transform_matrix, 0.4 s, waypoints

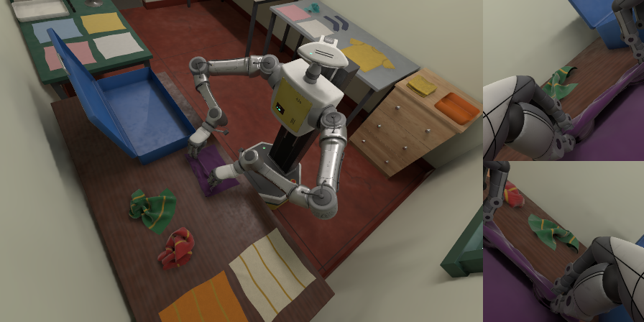R 634 -94 821, 32 8 -94, 91 24 33, 0, tips 17 42 136, 27 55 136, 8 54 136, -11 46 62. L 631 85 819, 33 -9 -94, -91 25 -34, 0, tips 18 -45 133, 26 -58 135, 7 -55 134, -11 -46 62. Base. Camera 905 474 1776, -40 -36 -84, -81 58 14
right matrix: -0.254 0.911 0.325 0.634 0.967 0.240 0.083 -0.094 -0.003 0.335 -0.942 0.821; gripper: 0.000; thumb: 0.017 0.042 0.136; index: 0.027 0.055 0.136; middle: 0.008 0.054 0.136; ring: -0.011 0.046 0.062
left matrix: -0.264 -0.907 0.329 0.631 -0.965 0.247 -0.092 0.085 0.003 -0.341 -0.940 0.819; gripper: 0.000; thumb: 0.018 -0.045 0.133; index: 0.026 -0.058 0.135; middle: 0.007 -0.055 0.134; ring: -0.011 -0.046 0.062
base: 0.000 0.000 0.000

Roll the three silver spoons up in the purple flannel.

right matrix: -0.244 0.927 0.285 0.629 0.970 0.234 0.069 -0.096 -0.003 0.294 -0.956 0.819; gripper: 0.002; thumb: 0.017 0.041 0.134; index: 0.025 0.062 0.135; middle: 0.007 0.061 0.135; ring: -0.011 0.043 0.071
left matrix: -0.248 -0.924 0.291 0.627 -0.969 0.237 -0.072 0.087 -0.002 -0.299 -0.954 0.818; gripper: 0.010; thumb: 0.017 -0.037 0.134; index: 0.025 -0.064 0.135; middle: 0.007 -0.064 0.135; ring: -0.011 -0.043 0.071
